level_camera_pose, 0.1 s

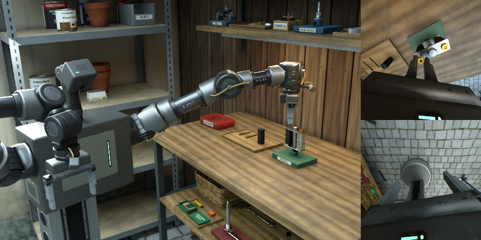R -317 523 973, 0 100 0, -76 0 -65, 110. L 433 511 1543, 0 100 0, -17 0 -98, 16. Base. Camera 679, -1 30 95, 100 4 0
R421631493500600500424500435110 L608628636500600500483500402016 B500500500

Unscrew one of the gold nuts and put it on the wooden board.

L607626638500600500476500403000
